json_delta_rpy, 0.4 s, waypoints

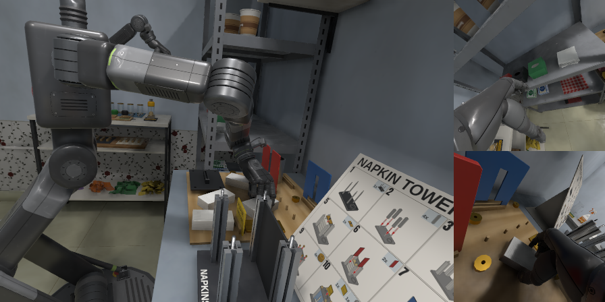R 470 -331 33, 2 -14 -99, 15 -98 14, 38, tips 15 10 124, 15 83 125, 6 43 74, -10 41 66, -21 39 60. L 340 427 399, 0 0 -100, -100 0 0, 96, tips 15 12 123, 21 -106 124, 4 -106 125, -13 -107 122, -28 -104 102. Base. Camera 39 -859 399, 46 83 -30, 88 -46 9

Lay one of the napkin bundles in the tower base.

{"right": {"position": {"x": -0.6, "y": 0.4, "z": -2.0}, "grip": 0.18, "thumb": {"thumb_x": 0.8, "thumb_y": 10.5, "thumb_z": -1.0}, "index": {"index_x": 0.9, "index_y": -12.0, "index_z": -0.9}, "middle": {"middle_x": 0.0, "middle_y": 0.0, "middle_z": -3.0}, "ring": {"ring_x": 0.0, "ring_y": 0.0, "ring_z": -3.0}, "little": {"little_x": 0.5, "little_y": 0.0, "little_z": -2.6}}, "left": {"position": {"x": -0.3, "y": -0.1, "z": 0.2}, "rotation": {"roll": 0.1, "pitch": -0.1, "yaw": 0.0}}, "base": {"forward": -0.2, "left": -0.2, "turn_left": 0.0}}
